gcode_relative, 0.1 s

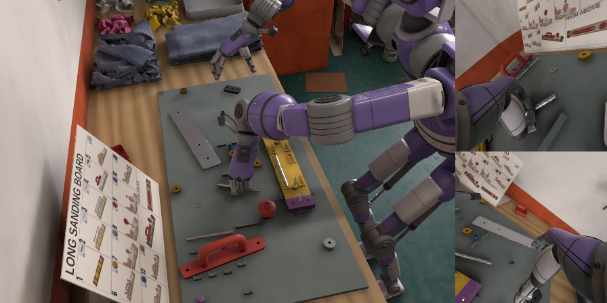R 503 -261 161, 0 -1 -100, 100 -1 0, 96, tips 15 -12 123, 21 106 124, 4 106 125, -13 107 122. L 572 84 6, 3 6 -100, -41 -91 -7, 0, tips 17 -35 106, 19 -55 108, 6 -43 67, -10 -40 59. Base. Camera 695 852 915, -9 -71 -70, -98 19 -7

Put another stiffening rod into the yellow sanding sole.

T2 G91 G1 X-0.2 Y-0.2 Z6.1 A0.0 B0.0 C0.0 S0.3
T2 M100 (middle) 0.0 0.0 -1.8
T2 M100 (ring) 0.0 -1.0 -1.5
